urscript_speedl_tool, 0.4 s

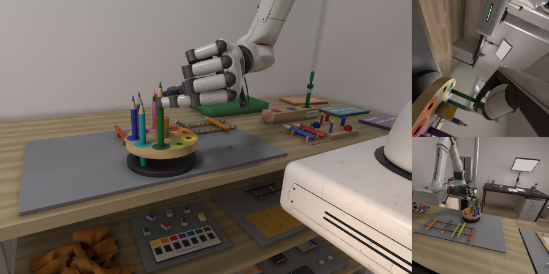R -68 113 495, -92 24 -31, 31 -4 -95, 0, tips 21 53 177, 23 80 178, 10 64 89, -15 61 80, -31 59 72. Base. Camera 273, 2 35 94, 100 -4 0

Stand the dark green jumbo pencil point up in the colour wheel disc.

speedl(in_tool([0.022, -0.002, 0.006, 0.00, 0.00, 0.00]), a=5)
rq_move(255)
set_thumb([0.002, 0.000, 0.001])
set_index([0.000, 0.000, 0.000])
set_middle([0.000, 0.000, 0.000])
set_ring([0.000, 0.000, 0.000])
set_little([0.000, 0.000, 0.000])
set_base([0.000, 0.000, 0.000])
